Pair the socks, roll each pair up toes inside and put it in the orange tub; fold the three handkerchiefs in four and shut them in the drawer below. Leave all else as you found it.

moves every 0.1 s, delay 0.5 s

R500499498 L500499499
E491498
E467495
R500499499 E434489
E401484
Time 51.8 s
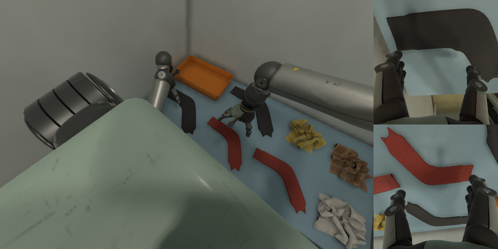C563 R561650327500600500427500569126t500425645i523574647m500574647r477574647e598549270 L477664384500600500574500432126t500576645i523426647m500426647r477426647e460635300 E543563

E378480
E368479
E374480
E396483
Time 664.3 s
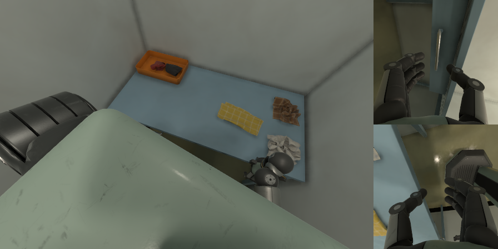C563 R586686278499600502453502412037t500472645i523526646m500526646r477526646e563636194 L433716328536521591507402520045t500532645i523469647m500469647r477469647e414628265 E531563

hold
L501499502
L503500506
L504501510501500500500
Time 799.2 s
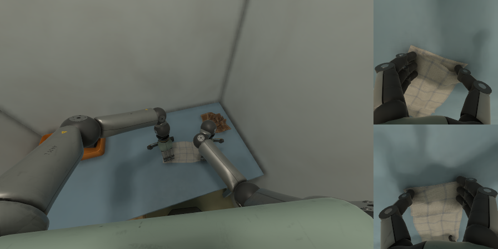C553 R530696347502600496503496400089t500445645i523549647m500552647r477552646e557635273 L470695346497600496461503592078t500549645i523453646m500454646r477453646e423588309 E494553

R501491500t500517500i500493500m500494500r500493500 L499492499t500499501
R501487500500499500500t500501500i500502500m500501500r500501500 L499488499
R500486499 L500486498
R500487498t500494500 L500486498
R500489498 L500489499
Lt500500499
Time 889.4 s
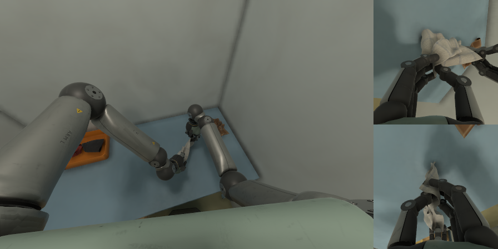C553 R513684364499600499591501459000t500493645i523496644m500509650r477495644e544630281 L494686329524582551537443574000t500506643i523498644m500488648r477495645e433564317 E494553

R505494503502512503500 L492493515497512502500e482494495
R505495503502512502500 L493493515498512502500e485497495
R505495502502513502500 L493494516498511502500e487501495
R504496502502513503500 L494495516497511502500e489501496
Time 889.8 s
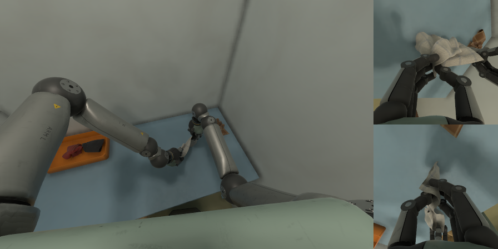C553 R515682366495600503581506442000t500493645i523496644m500510650r477495644e545632278 L491683335530585543552448568000t500506643i523498644m500488648r477495645e422560316 E494553

R504497502503512503500 L494496516497511502500e493504497
R503497503504511503500 L495497516498511503500e496506498
R502498503505511503500 L495497517499511503500e499505499
R502499503506511503500e503502496 L495497517499510502500e500506500
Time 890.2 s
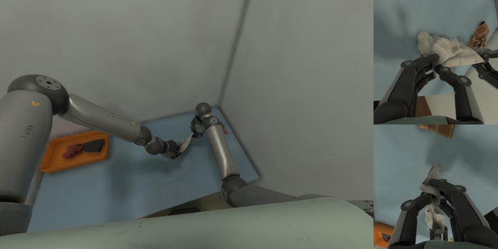C553 R518680367492599507569511428000t500493645i523496644m500510650r477495644e546633277 L488680342534588534565452559000t500506643i523498644m500488648r477495645e414557313 E494553

R503499504507510502500e501503496 L496497518499510502500e501507500
R502498504507510502500 L496497518499510503500e503508500
R502498504508512502500 L495498519500510503500e507507502
R501499504508511502500 L495499518499510502500e510507503
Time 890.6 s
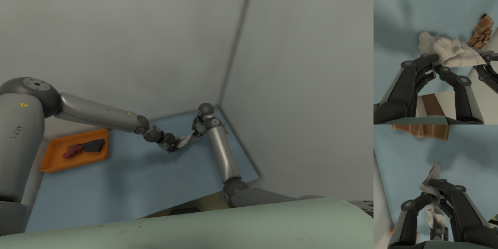C553 R519678369490599513554517417000t500493645i523496644m500510650r477495644e547634274 L485678349536590524576457549000t500506643i523498644m500488648r477495645e411558312 E494553

R501499505507510503500e493500496 L496498519499511502500e515505505
R501498505507510503500e490499497 L497498520499510503500e518505506
R500499505506510502500 L497498518500509502500e517507506
R499499504505508502500 L498498516500508502500e516506503
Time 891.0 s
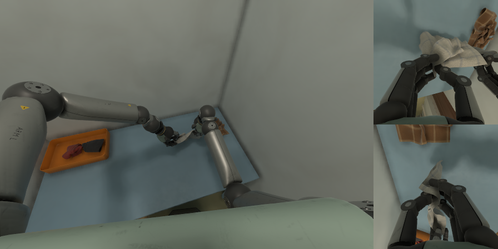C553 R519678372488596524539527412000t500493645i523496644m500510650r477495644e547635271 L483678357536592517584460537000t500506643i523498644m500488648r477495645e411561312 E494553

R499499503504506501500 L498499512500506502500e516505504
R500499502503504501500 L499499508500504501500e513502503
R501499500502502500500
R500499499501501500500
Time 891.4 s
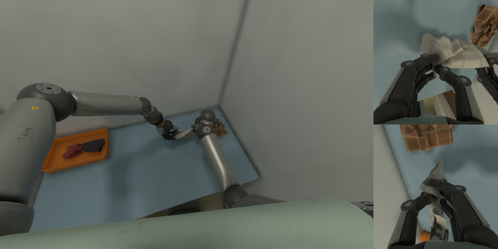C553 R520678374489593534525536410000t500493645i523496644m500510650r477495644e546636268 L481677365535593510590463525000t500506643i523498644m500488648r477495645e416563314 E494553

hold
hold
hold
L500499499
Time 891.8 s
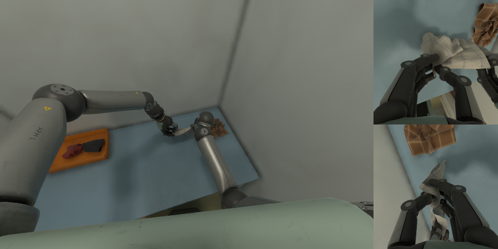C553 R520678376491590542514543411000t500494645i523496644m500510650r477495644e544636267 L480677372534594506593466515000t500506643i523498644m500488648r477495645e421564315 E494553

hold
hold
R501502497501500500500 L500502498500500501500
R501506496502500501500e499501492 L501506496
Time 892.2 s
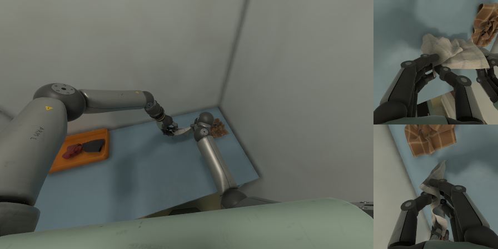C553 R519678377492590543513544411000t500494645i523496644m500510650r477495644e544636266 L480677372534594506593466515000t500506643i523498644m500488648r477495645e422564315 E494553

R502510493503500501500e502503487 L502510493499500502500
R502512492505500501500e502504484 L502512492
R502514490505500501500e500504481 L502514491500500502500
R502514489506500501500e500503481 L501514490500500503500
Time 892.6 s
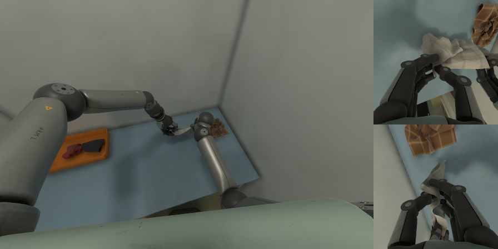C553 R519678377492590543513544411000t500494645i523496644m500510650r477495644e544636266 L480677372534594506593466515000t500506643i523498644m500488648r477495645e422564315 E494553

R502514489506500501500e501503480 L502514489500500503500e506512499
R502513488506500501500e503503481 L502514488500500502500e504516498
R501513488505500501500e503502482 L502513488499500502500e504513498
R502512487504500501500e502501484 L502512488499500503500e506509499
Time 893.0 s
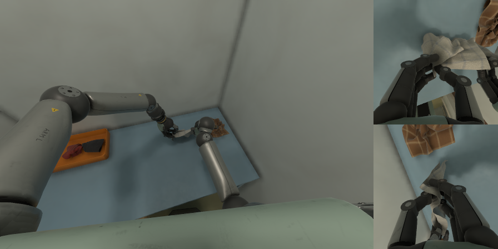C553 R520682374491588547513548413000t500494645i523496644m500510650r477495644e545637260 L480681370532595505594468515000t500506643i523498644m500488648r477495645e424566315 E494553

R502511486504500501500 L503511487500500503500
R503510486503500501500 L503511485500500503500
R503510485503500500500 L502510484500500503500
R502510485503500500500 L502510485500500503500
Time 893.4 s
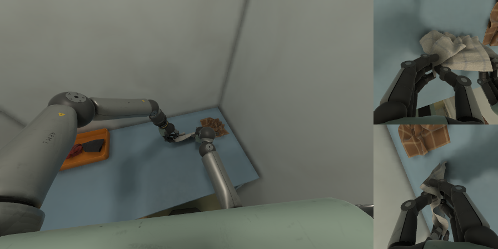C553 R521689370490583554512555417000t500494645i523496644m500510650r477495644e546639251 L481688366528596505595472515000t500506643i523498644m500488648r477495645e425571315 E494553

R502510485503500500500 L502510485499500503500
R502510485 L502510485499500504500
R503510485502500501500 L503510485500500504500
R503510484502500501500e505500487 L504510484500500503500
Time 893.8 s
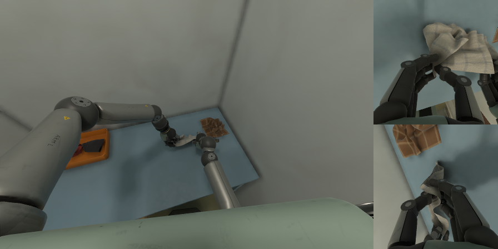C553 R521694365489580559511560420000t500494645i523496644m500510650r477495644e547639243 L481694361524597504596476515000t500506643i523498644m500488648r477495645e426574314 E494553

R503509484502500500500 L503509484500500503500
R502508485502500500500 L502508484500500503500
R502508484 L502508484499500503500
R502508484 L503509484499500504500e506510497
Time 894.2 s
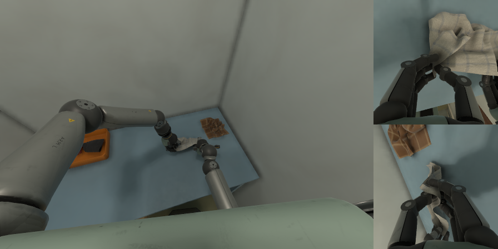C553 R522699359489578562511563423000t500494645i523496644m500510650r477495644e547639236 L482698355519598503597481516000t500506643i523498644m500488648r477495645e428577314 E494553

R503508483 L503508484500500504500e505512497
R503507483 L503506483499500504500e505510497
R503506483 L503506482499500504500
R503506483e497496487 L503505483500500503500
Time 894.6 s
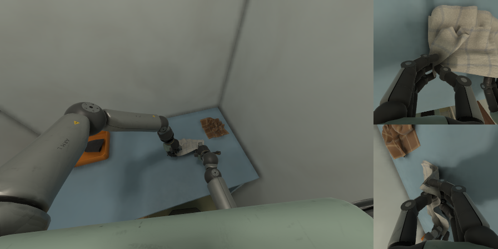C553 R523703352488576564511565425000t500494645i523496644m500510650r477495644e549639229 L483703348514599503598485516000t500506643i523498644m500488648r477495645e430579314 E494553

R503504485 L502504484500500503500
R502502486 L502503486
R501501489 L502502489500500502500
R501501492 L501501492
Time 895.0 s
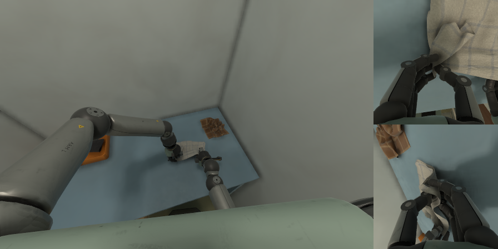C553 R525707345488576564511565425000t500494645i523496644m500510650r477496644e550637223 L484707341509600501598491516000t500506643i523498644m500488648r477495645e431583313 E494553

L501500495
hold
hold
hold
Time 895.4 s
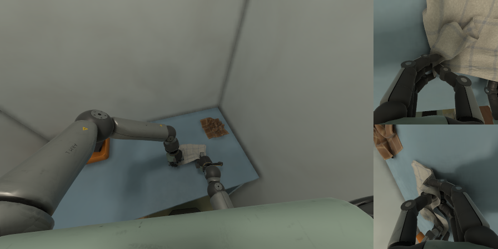C553 R526709340488576564511565425000t500494645i523496644m500510650r477496644e549636218 L485709336505600501599495516000t500506643i523498644m500488648r477495645e433585312 E494553

hold
hold
L499500499500500499500
L499501499500501498500
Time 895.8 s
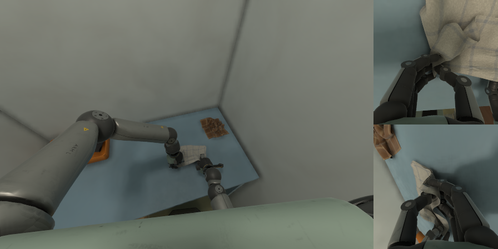C553 R526709337488576564511565425000t500494645i523496644m500510650r477496644e549635216 L486709333503600501599496516000t500506643i523498644m500488648r477495645e433585312 E494553

L499501499500501498500
L499501499500500498500
L500501498500500498500
L500501498
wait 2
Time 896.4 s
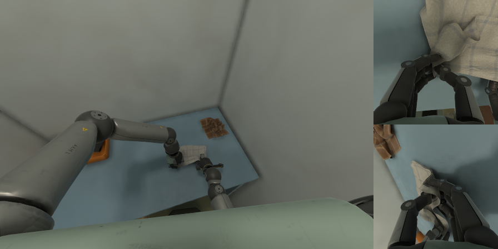C553 R526709337488576564511565425000t500494645i523496644m500510650r477496644e549635216 L486709333505600501599495515000t500506643i523498644m500488648r477495645e432585312 E494553

hold
L500501499
L499502499500499499500
hold
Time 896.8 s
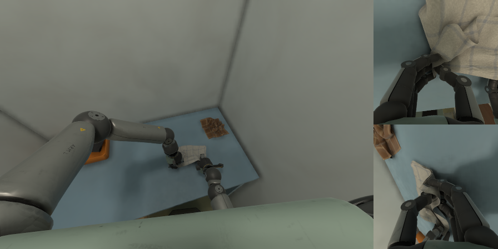C553 R526709337488576564511565425000t500494645i523496644m500510650r477496644e550635216 L486710333507600501599493515000t500506643i523498644m500488648r477495645e431586312 E494553

hold
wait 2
L499501498t500493497m500510497r500502499
L498501498t500499499i500495502m500507498r500499500
L497501499t500505501i500491503m500502499r500495501
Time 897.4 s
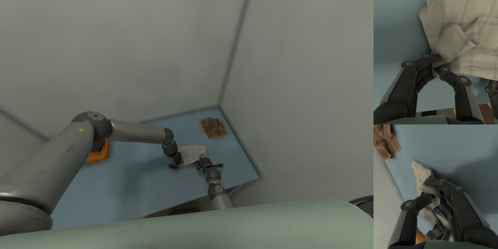C553 R526709337488576564511565425000t500494645i523496644m500510650r477496645e550635217 L485710333508600501598492516000t500506643i523499644m500488648r477495645e430586312 E494553

L497501499t500508502i500488503m500499499r500493501
L497501499m500500499r500495501
L497500499t500510501i500491501m500496499r500494500
L497499499t500506501i500497500m500498500r500497500
L497499499t500508500i500494500m500494500r500495500
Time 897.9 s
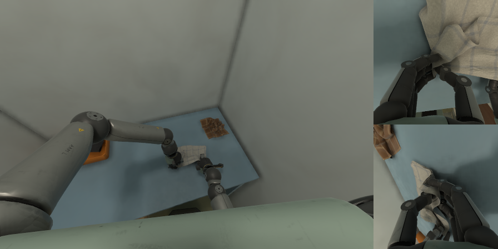C553 R526709337488576564511565425000t500494645i523496644m500510650r477496645e549635216 L485710333508600501598492516000t500506643i523499644m500488648r477495646e430586312 E494553

L497499499t500502500i500497500m500497500r500497500
L497499499t500504499i500495500m500494500r500495500
L497499499t500501499i500498500m500497500r500497500
L498499499t500504500i500495500m500494500r500494500
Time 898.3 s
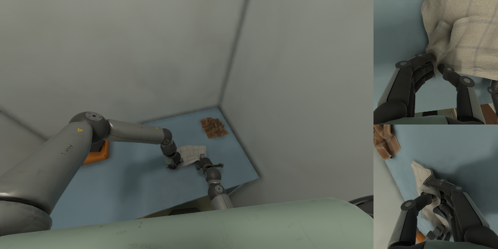C553 R526709337488576564511565425000t500494645i523496644m500510650r477496645e550635216 L484710333508600501598492516009t500515645i523487646m500488646r477488646e429586311 E494553

L498499499t500503500i500497500m500497500r500497500
L497499499t500506500i500494500m500494500r500494500
L497499499t500503500i500497500m500497500r500497500
L497499499t500506500i500494500m500494500r500495500
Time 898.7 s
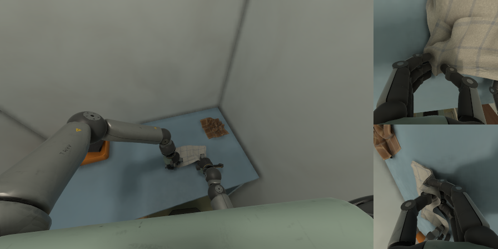C553 R526709337488576564511565425000t500494645i523496644m500510650r477496644e550635216 L482710333508600501598492516017t500519645i523483646m500484646r477484646e428586311 E494553

L497500499t500503500i500497500m500497500r500498500
L497500499t500506500i500495500m500494500r500495500
L497499498t500503500m500497500r500497500
Lt500505500i500492500m500495500r500494500
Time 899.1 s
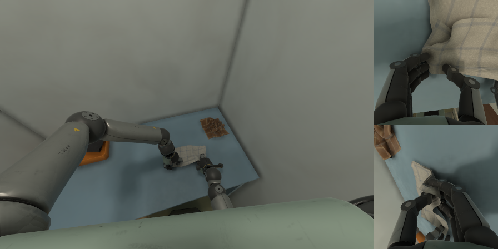C553 R526709337488576564511565425000t500494645i523496644m500510650r477496644e550635216 L481710332508600501598492516027t500523645i523478646m500478646r477478646e427585311 E494553

L498499499t500503500i500496500m500498500r500497500
L497499499t500505500i500494500m500495500r500495500
L497499499t500503500i500497500m500497500r500498500
L498499499t500506500i500495500m500494500r500495500
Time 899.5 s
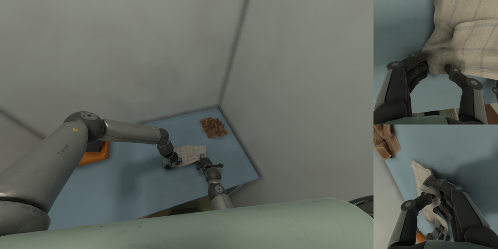C553 R526709337488576564511565425000t500494645i523496644m500510650r477496644e550635216 L480710332508600501598492516035t500527645i523475646m500474646r477475647e426585311 E494553

L498499499t500503500i500498500m500497500r500497500
L497499499t500506500i500495500m500495500r500494500
Lm500496500
hold
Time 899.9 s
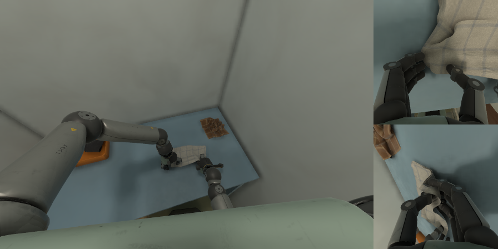C553 R526709337488576564511565425000t500494645i523496644m500510650r477496644e550635216 L479710332508600501598492516045t500532645i523469646m500469646r477469647e425585311 E494553

hold
hold
hold
hold
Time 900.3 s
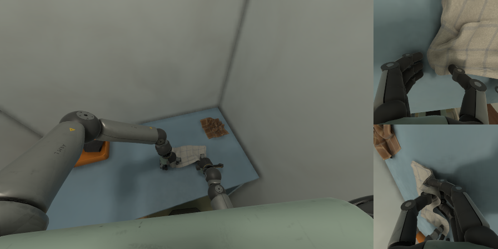C553 R526709337488576564511565425000t500494645i523496644m500510650r477496644e550635216 L478710332508600501598492516054t500537645i523465646m500465646r477465647e424584311 E494553

R500501500498500500500t500511495i500501500m500486494r500501500e503502505 L498489500500498501500
R500502501496500499500t500507497i500504501m500489495r500504501e505504509 L496479502500495502500
R500500502492500499500t500499499i500511502m500496496r500511502e501504513 L496479504500491502500
R500498501488500498500t500499500i500508503m500495497r500508502 L498483504500488502500
R500498500486500498500t500496500i500509502m500497496r500509501 L499488505499487502500
R500499500485500498500i500504501m500496497r500504501 L499492506499486501500
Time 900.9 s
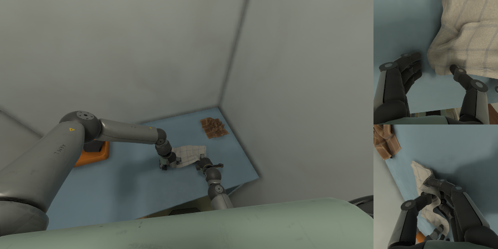C553 R526709337488576564511565424000t500494645i523496644m500510650r477495644e550635216 L477709332508600501598492516059t500539645i523463646m500462646r477462647e424584311 E494553

R500499499484500497500t500494500i500506500m500500497r500506500 L499494506499485501500
R500499498484499497500t500496500i500503500m500499498r500503500e494504529 L500495505500484501500
R501500497485499498500t500494500i500505500m500504499r500505500e492503529 L501496505500484501500
R500500497486500498500t500498500i500503500m500503501r500503500e496503529 L500496505499485501500
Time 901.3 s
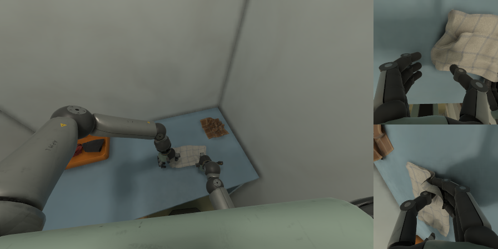C553 R526710338490583555512555418000t500493644i523503646m500510649r477503646e550637221 L476702334505600502596494528059t500539645i523463646m500462646r477462647e421580312 E494553

R501500496487500498500t500496500i500505500m500506501r500506500e500502529 L500497504499485501500
R501500495488500498500t500499500i500503500m500503501r500503500e503501527 L502497504500484501500
R501500494490500498500t500496500i500506500m500506501r500506500e507501524 L501497504500485501500
R502500493491500498500t500498500i500502500m500502500r500502500 L501497504499485501500
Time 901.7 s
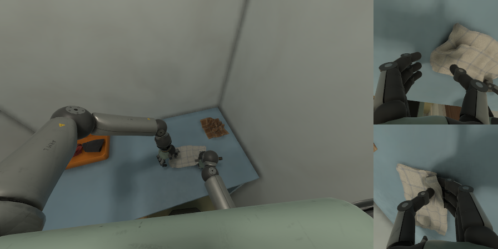C553 R526710337493594534514534407003t500488645i523509646m500508645r477509646e548639231 L476699336503600502587496549059t500539645i523463646m500462646r477462647e421580311 E494553

R502500491493500499500t500495500i500505500m500505500r500505500 L501498504499485501500
R502500489494500499500t500493500i500507500m500507500r500507500 L501499504500485501500
R502500486496500500500t500490500i500510500m500510500r500510500 L501499503500485501500
R502499485498499500500 L501499502500485500500
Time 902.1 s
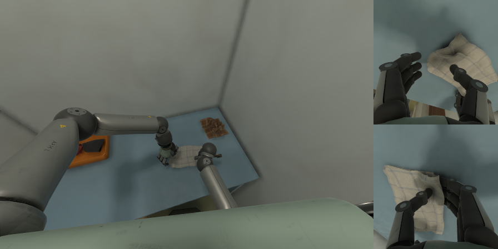C553 R526710335496599513515513402011t500484645i523513646m500513646r477514646e547639242 L476698339502600501571498571059t500539645i523463646m500462646r477462647e422581311 E494553

R502499484 L502499502500484500500
R502497485 L501499502500484500500
R502493487m500501500 L502499502500485500500
R502489490 L501499502500485500500
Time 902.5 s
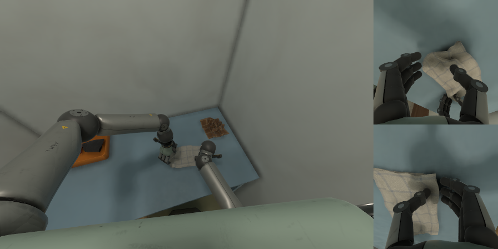C553 R527710330498600503515503401022t500479645i523519646m500519646r477520646e551640247 L476697341500600500553500585059t500539645i523463646m500462646r477462647e423583311 E494553

R501487493 L502499502500485500500
R501485497 L502500502500485500500
R501484502 L503500502500485500500
R502485507 L502499501500485500500
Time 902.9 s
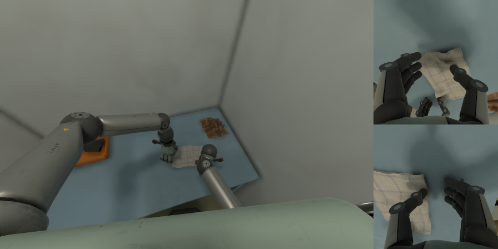C553 R528710325497600502516502401035t500473645i523526646m500525646r477526646e554640243 L477697343500600500534500594059t500539645i523463646m500462646r477462647e424585310 E494553

R501488513 L501499501500486500500
R498490517 L501499501500488500500
R497492517 L501499500500491500500
R497494515 L501499499500494500500
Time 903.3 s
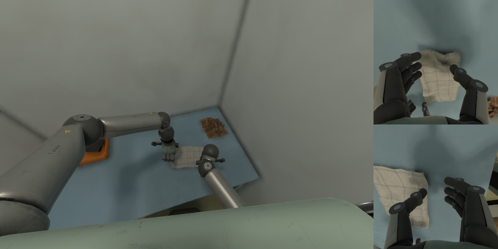C553 R528704322498600502516502401035t500473645i523526646m500526646r477526646e561641242 L478697344500600500508500600059t500539645i523463646m500462646r477462647e424587310 E494553

R498496508
hold
R500499499
L500499499
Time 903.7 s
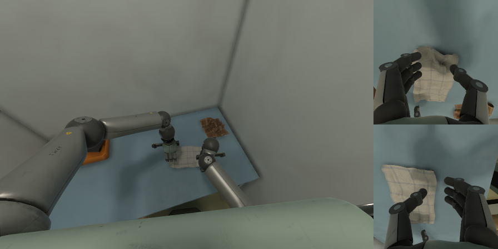C553 R528699329498600502516502401035t500473645i523526646m500526646r477526646e563640248 L478697345500600500488500599059t500539645i523463646m500462646r477462647e425589309 E494553

R500498499
R501492500
R503485500
R504481499
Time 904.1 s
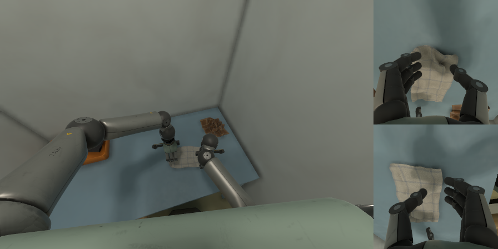C553 R528698332498600501516502401035t500473645i523526646m500526646r477526646e562640252 L479697345500600500485500599059t500539645i523463646m500462646r477462647e425589309 E494553

R503481499
R503481499
R502481499
R502481500
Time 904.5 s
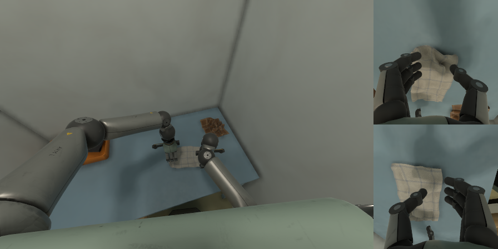C553 R528696332498600502516502401035t500473645i523526646m500526646r477526646e563640253 L479697345500600500485500599059t500539645i523463646m500462646r477462647e425589309 E494553

R503482500e506498506
R502489499
hold
hold
